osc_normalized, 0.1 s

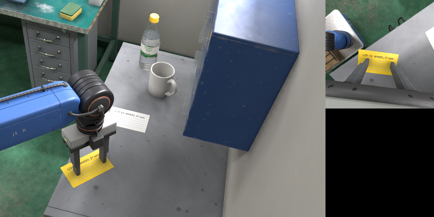R 594 -364 13, -1 -1 -100, 74 -67 0, 70. Camera 26 -558 902, 69 3 -73, 20 -97 14

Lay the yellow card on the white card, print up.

[0.060, 0.029, 0.000, -0.003, 0.001, -0.099, -0.09]
